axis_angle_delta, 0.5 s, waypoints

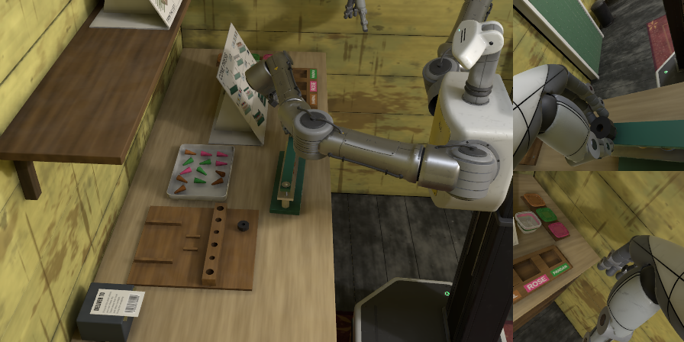R 347 -610 332, 0 0 -100, 42 -91 0, 104, tips 9 -10 133, 25 112 135, 7 113 135, -11 113 131. L 528 -224 124, 0 0 -100, 88 48 0, 26, tips 15 -29 134, 26 -72 136, 7 -71 136, -11 -47 60. Base. Camera 447 1370 1189, 10 -78 -61, -99 -12 0

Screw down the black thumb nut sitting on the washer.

left position: 0.0 0.0 0.0; rotation: 0.00 -0.01 1.00 19.6; gripper: 3.4; thumb: -0.1 0.6 0.0; index: 0.0 -0.5 0.0; middle: 0.0 -0.6 0.0; ring: 0.0 0.1 0.0
base: 0.0 0.0 0.0
